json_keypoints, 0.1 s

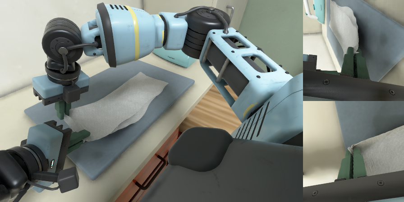R 561 -172 991, 24 22 -94, 3 -97 -22, 3. L 450 -159 990, 27 -82 -50, 0 52 -86, 3. Head -52 40. Camera 173 -67 1301, 47 -61 -64, -79 -61 0
{"right": {"points": [532.3, -198.4, 1104.1, 561.0, -160.5, 993.3, 561.8, -183.1, 988.2]}, "left": {"points": [416.9, -60.5, 1049.7, 449.8, -153.3, 980.2, 449.8, -165.1, 999.7]}, "head": [-0.912, 0.693]}

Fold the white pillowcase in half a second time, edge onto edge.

{"right": {"points": [536.5, -215.2, 1136.3, 566.5, -158.8, 1034.0, 567.9, -182.0, 1024.6]}, "left": {"points": [421.3, -60.1, 1093.4, 455.6, -148.5, 1018.7, 455.6, -162.7, 1039.9]}}
